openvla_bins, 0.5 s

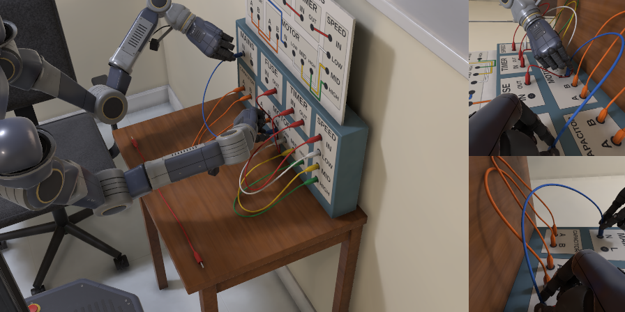R 78 -61 1588, 67 16 73, -42 -73 54, 0, tips 15 37 125, 16 55 126, 6 43 74, -10 40 66, -21 39 60. L -11 -274 1639, 72 23 66, -42 -61 67, 0, tips 15 -36 124, 16 -54 126, 6 -43 73, -10 -41 65, -21 -39 59. Base. Camera 1120, -3 -73 -69

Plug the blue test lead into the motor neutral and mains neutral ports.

135 126 128 128 129 128 1 129 139 123 130 117 123 128 128 124 128 128 124 129 129 124 134 126 130 129 127 129 0 129 123 125 129 133 126 128 128 125 128 128 125 129 127 126 127 128 128
